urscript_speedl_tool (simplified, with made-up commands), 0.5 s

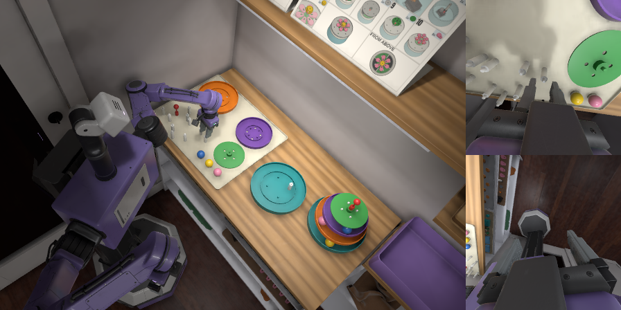R -103 1001 229, 0 100 0, -36 0 -93, 94. L -19 1287 926, -9 99 -8, 64 0 -76, 31. Base. Camera 1367, 7 84 53, 100 -8 0

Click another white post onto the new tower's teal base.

right: speedl(in_tool([0.000, 0.000, 0.000, 0.00, 0.00, 0.00]), a=5)
right: rq_move(0)
left: speedl(in_tool([0.010, 0.000, 0.079, 0.00, 0.00, 0.00]), a=5)
left: rq_move(172)
set_base([0.000, 0.000, 0.000])
